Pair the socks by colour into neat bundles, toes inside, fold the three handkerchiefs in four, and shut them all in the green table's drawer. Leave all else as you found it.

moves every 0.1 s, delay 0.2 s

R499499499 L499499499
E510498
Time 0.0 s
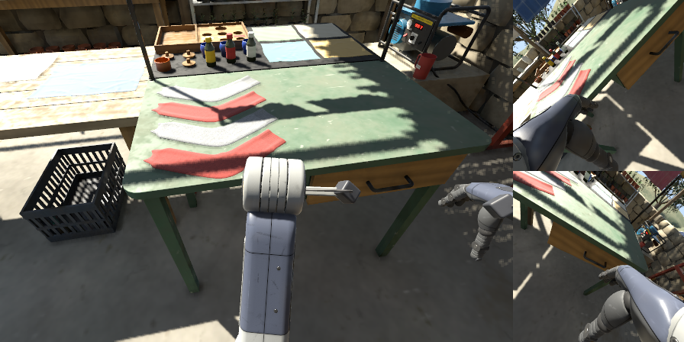C545 R598606319500600500506500600096t515488623i521606624m504606625r487607622l472604602e611607238 L509608329500600500494500400096t515512623i521394624m504394625r487393622l472396602e502611250 E503545

E535494
E568488
E597483
E612480
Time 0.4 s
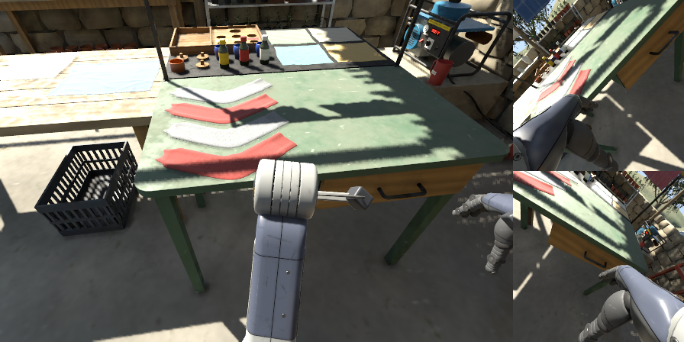C544 R608607306500600500518500598096t515488623i521606624m504606625r487607622l472604602e611608224 L521608326500600500482500402096t515512623i521394624m504394625r487393622l472396602e505612249 E511544

E608481
E586485
L499500500 E552491
hold
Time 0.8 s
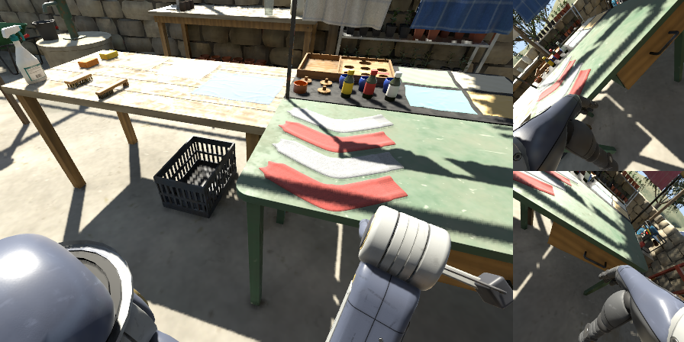C539 R630608254500600500557500582096t515488623i521606624m504606625r487607622l472604602e599609178 L558609308500600500444500417096t515512623i521394624m504394625r487393622l472396602e512613244 E535539

hold
hold
hold
hold
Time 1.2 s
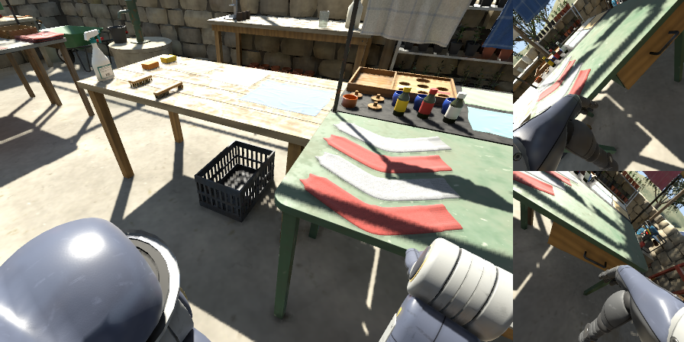C538 R632609237500600500567500575096t515488623i521606624m504606625r487607622l472604602e591610166 L568610300500600500433500425096t515512623i521394624m504394625r487393622l472396602e514614242 E542538

hold
E498500
E482498
E454494
E420490
E390486
E368483
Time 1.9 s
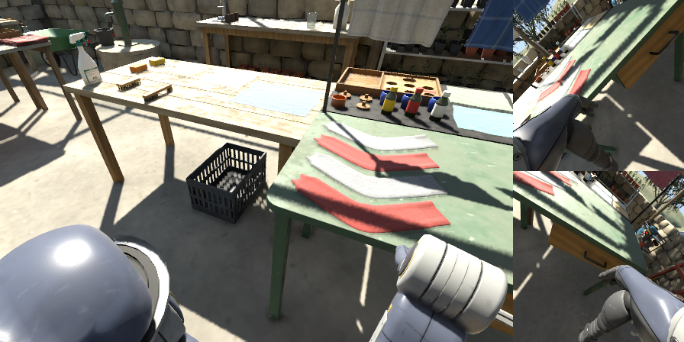C538 R631609247500600500561500579096t515488623i521606624m504606625r487607622l472604602e596610173 L563610305500600500439500421096t515512623i521394624m504394625r487393622l472396602e513614243 E538538

E358482
E361483
E376485
E403488
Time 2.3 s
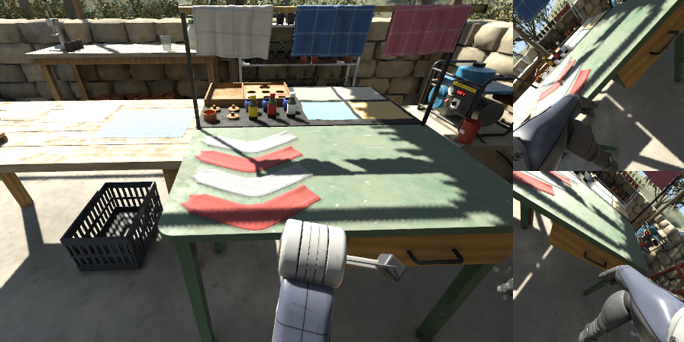C534 R604610310500600500513500599096t515488623i521606624m504606625r487607622l472604602e611611229 L516612326500600500487500401096t515512623i521394624m504394625r487393622l472396602e504615248 E507534

E437492
hold
hold
hold
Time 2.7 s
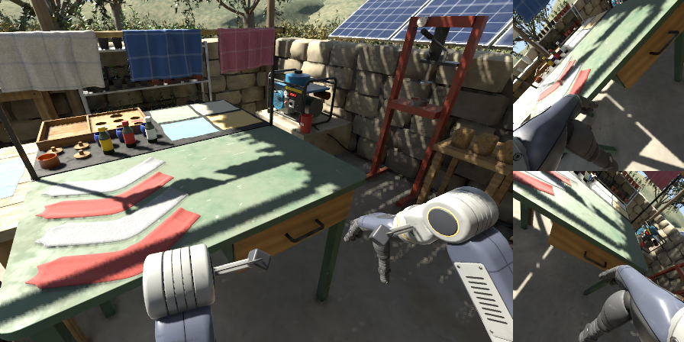C530 R553612350500600500465500594096t515488623i521606624m504606625r487607622l472604602e598613281 L468613322500600500535500406096t515512623i521394624m504394625r487393622l472396602e494617247 E479530

hold
hold
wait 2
R500497499 L500497499
R499492499e500493500 L500492499e500492500
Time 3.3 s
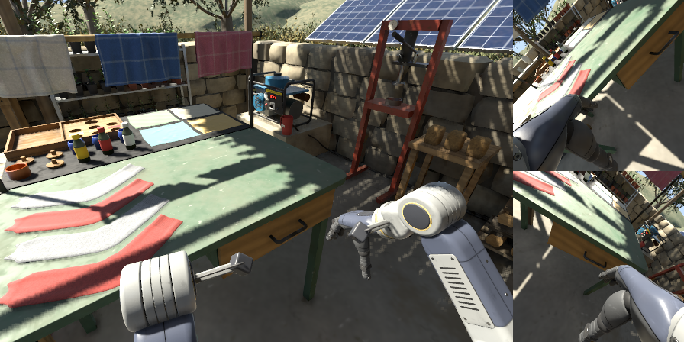C530 R550612351500600500462500593096t515488623i521606624m504606625r487607622l472604602e596613284 L466613321500600500538500407096t515512623i521394624m504394625r487393622l472396602e494617247 E478530

R499485499e499485499 L499485499e499485499
R499479499e499480499 L499479498e499480499
R500475498e501477501 L499475498e501477501
R500472499e502475504 L500473499e502475504
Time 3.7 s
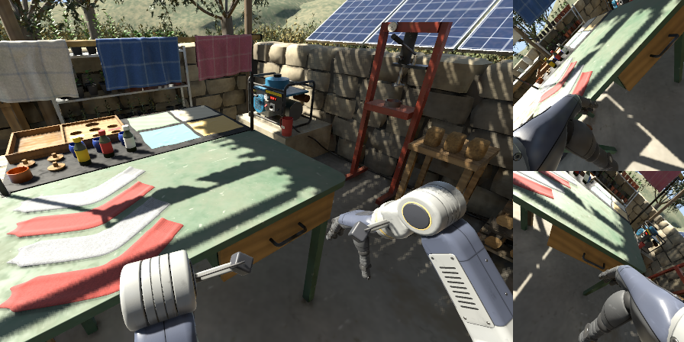C530 R550612351500600500462500593096t515488623i521606624m504606625r487607622l472604602e596613284 L466613321500600500538500407096t515512623i521394624m504394625r487393622l472396602e494617247 E478530

R500475499e501477503 L500476499e501477502
R499479499e500480500 L499479499e500479500
R499480499e499481499 L499480499e500480500
R499478499e500480500 L499479499e500479501
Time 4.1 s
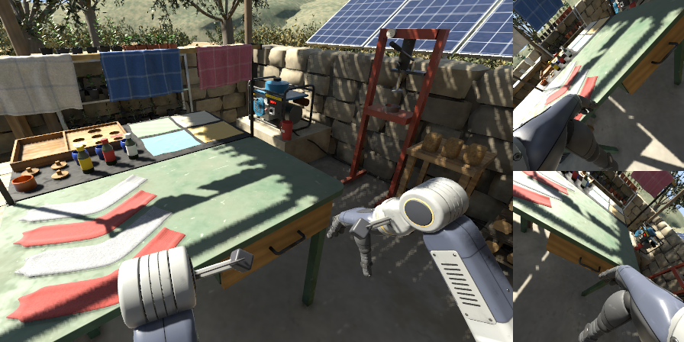C530 R550610351500600500462500593096t515488623i521606624m504606625r487607622l472604602e597613285 L466611321500600500538500407096t515512623i521394624m504394625r487393622l472396602e494617248 E478530

R499478499e500480500 L499479499e500480500
R499479498e500480500 L500479499e500480500
R499480498e500481499 L500480499e500481500
R500480499e500481499 L499481498e500481499
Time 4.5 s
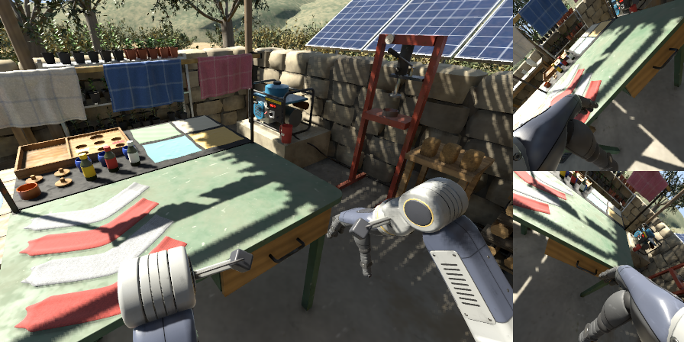C530 R550610351500600500462500593096t515488623i521606624m504606625r487607622l472604602e597612285 L466611321500600500538500407096t515512623i521394624m504394625r487393622l472396602e494616248 E478530

R500480499e500481499 L499481498e500481499
R500484499e499483497 L500484499e499483498
R499490499e498489496 L500489499e498488497
hold
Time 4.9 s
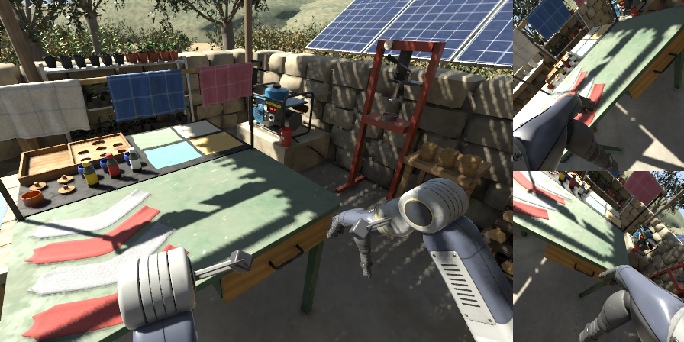C530 R550610351500600500462500593096t515488623i521606624m504606625r487607622l472604602e597613284 L466612321500600500538500407096t515512623i521394624m504394625r487393622l472396602e494617248 E478530

hold
hold
hold
R500498498
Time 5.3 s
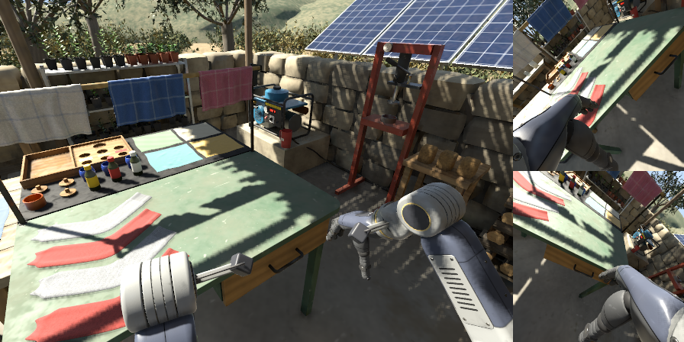C530 R550612351500600500462500593096t515488623i521606624m504606625r487607622l472604602e596613283 L466613321500600500538500407096t515512623i521394624m504394625r487393622l472396602e494617247 E478530

B501500500
B506500502
B514500506
R498500501 B524500510
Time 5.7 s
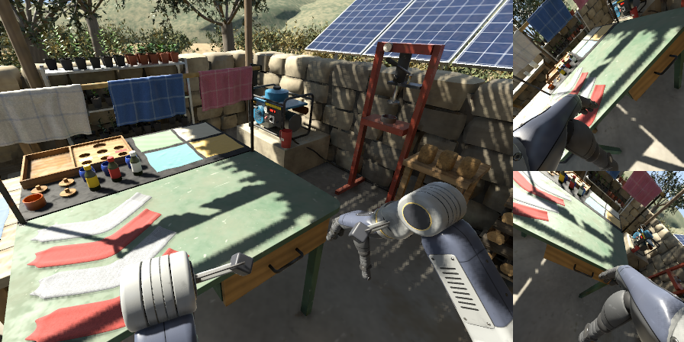C530 R550612351500600500462500593096t515488623i521606624m504606625r487607622l472604602e596613284 L466613321500600500538500407096t515512623i521394624m504394625r487393622l472396602e494617247 E478530

B533501514
B540501517
B546501519
B551501521
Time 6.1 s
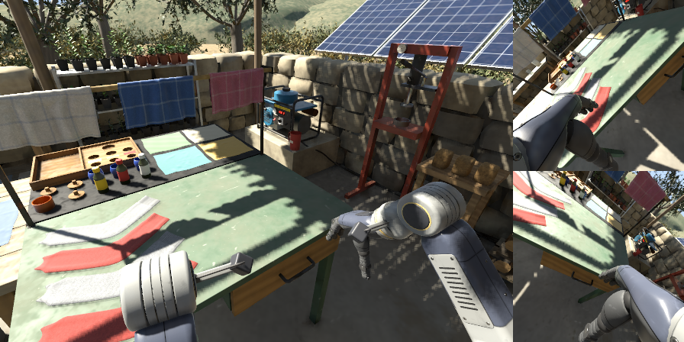C530 R550612351500600500462500593096t515488623i521606624m504606625r487607622l472604602e596613284 L465613322500600500538500407096t515512623i521394624m504394625r487393622l472396602e493617248 E478530

B555501523
B558501524
B559502524
B559502524
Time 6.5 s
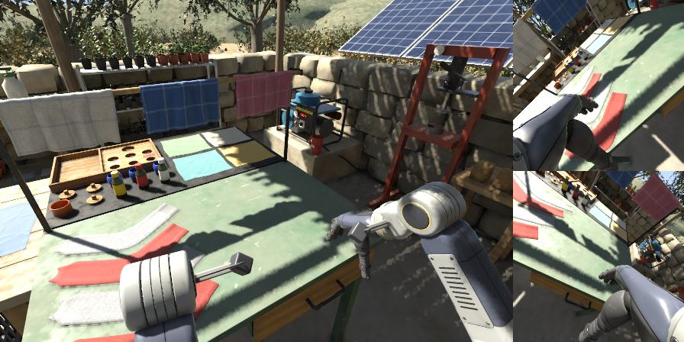C530 R550612351500600500462500593096t515488623i521606624m504606625r487607622l472604602e596613284 L465613321500600500538500407096t515512623i521394624m504394625r487393622l472396602e493617247 E478530

B557502524
B554501523
B550501521
B545501519
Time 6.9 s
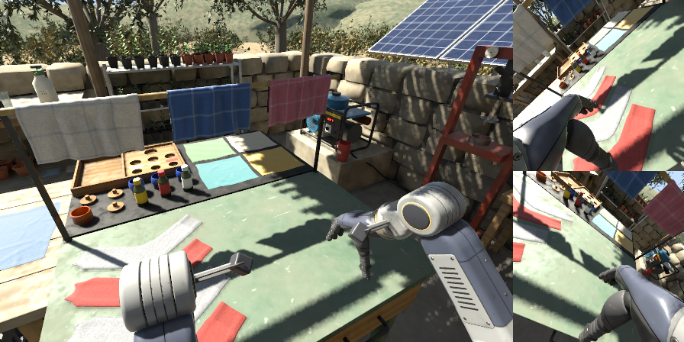C530 R550612351500600500462500593096t515488623i521606624m504606625r487607622l472604602e597613283 L466613321500600500538500407096t515512623i521394624m504394625r487393622l472396602e494617247 E478530

B538501516
B530500512
B521500509
B512500505
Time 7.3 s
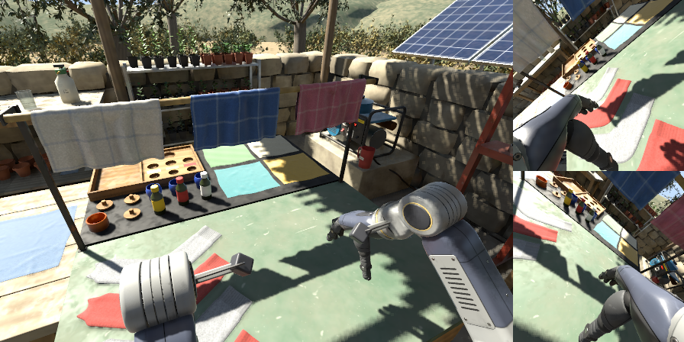C530 R550612350500600499462501593096t515488623i521606624m504606625r487607622l472604602e597613282 L466613321500600500538500407096t515512623i521394624m504394625r487393622l472396602e494617246 E478530

L500499497
hold
hold
hold
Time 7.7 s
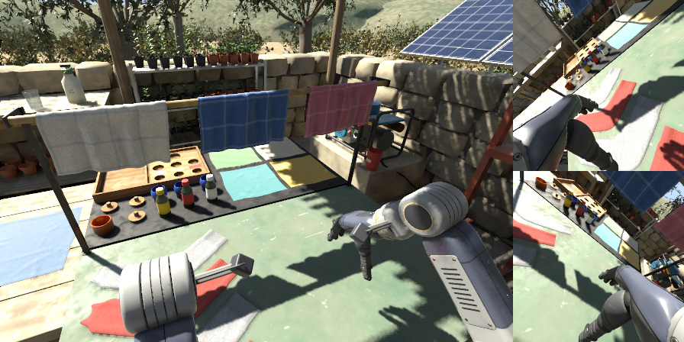C530 R550612351500600500462500593096t515488623i521606624m504606625r487607622l472604602e596613283 L466613321500600500538500407096t515512623i521394624m504394625r487393622l472396602e494617247 E478530

hold
E504504
E522524
E547553
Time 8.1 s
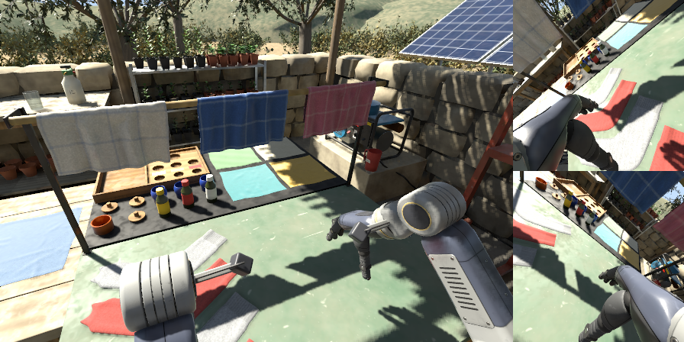C530 R550612351500600500463500593096t515488623i521606624m504606625r487607622l472604602e597613283 L466613321500600500538500407096t515512623i521394624m504394625r487393622l472396602e494617247 E478530

E569579
E576587
E564572
hold
